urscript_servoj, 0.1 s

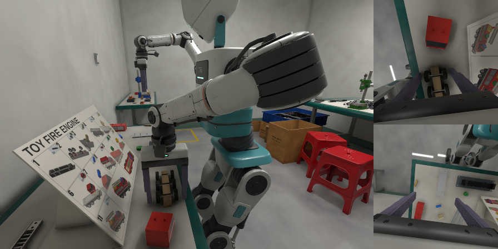R joints -17 132 23 104 -51 82 -154, 406 -350 287, 0 0 -100, 0 100 0, 128. L joints 101 70 -124 129 -103 70 -30, 327 296 21, 0 0 -100, 100 0 0, 96. Torso joints 352. Base. Camera 339 745 395, -16 -94 -30, -98 17 -1
servoj([-0.2933, 2.3087, 0.3983, 1.8087, -0.8827, 1.4265, -2.6944]) # right
rq_move(0) # right
servoj([1.7564, 1.2274, -2.1564, 2.2565, -1.7965, 1.2175, -0.5215]) # left
rq_move(64) # left
set_torso([0.352])
set_base([0.000, 0.000, 0.0000])

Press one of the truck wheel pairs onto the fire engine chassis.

servoj([1.7562, 1.2268, -2.1569, 2.2565, -1.7975, 1.2167, -0.5207]) # left
rq_move(143) # left
